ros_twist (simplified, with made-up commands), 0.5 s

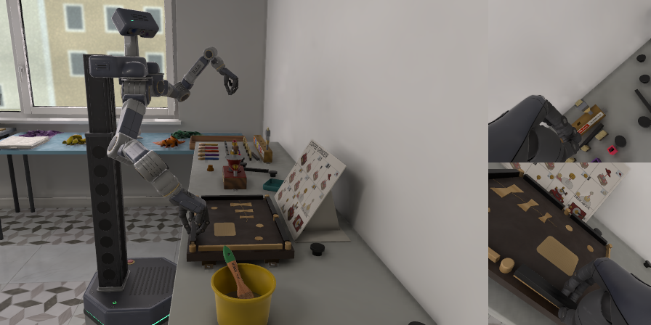R 320 -704 69, 1 3 -100, 100 5 1, 9, tips 14 34 124, 23 58 125, 5 58 125, -10 43 56, -22 42 51. L 490 343 391, 0 0 -100, -99 10 0, 0, tips 14 -40 124, 23 -47 125, 6 -50 125, -10 -41 61, -21 -40 56. Base. Camera 364 -1726 555, 10 96 -26, 100 -9 2

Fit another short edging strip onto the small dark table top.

right_twist: {linear: {x: -0.001, y: 0.001, z: -0.011}, angular: {x: 0.00, y: 0.00, z: 0.00}}
right_gripper: {position: 0.000}
right_thumb: {thumb_x: 0.000, thumb_y: 0.000, thumb_z: 0.000}
right_index: {index_x: 0.000, index_y: 0.000, index_z: 0.000}
right_middle: {middle_x: 0.000, middle_y: 0.000, middle_z: 0.000}
right_ring: {ring_x: 0.000, ring_y: 0.000, ring_z: 0.000}
right_little: {little_x: 0.000, little_y: 0.000, little_z: 0.000}
left_twist: {linear: {x: 0.000, y: 0.001, z: 0.000}, angular: {x: 0.00, y: 0.00, z: 0.00}}
left_gripper: {position: 0.000}
left_thumb: {thumb_x: 0.000, thumb_y: 0.000, thumb_z: 0.000}
left_index: {index_x: 0.000, index_y: 0.000, index_z: 0.000}
left_middle: {middle_x: 0.000, middle_y: 0.000, middle_z: 0.000}
left_ring: {ring_x: 0.000, ring_y: 0.000, ring_z: 0.000}
left_little: {little_x: 0.000, little_y: 0.000, little_z: 0.000}
cmd_vel: {linear: {x: 0.000, y: 0.000}, angular: {z: 0.000}}
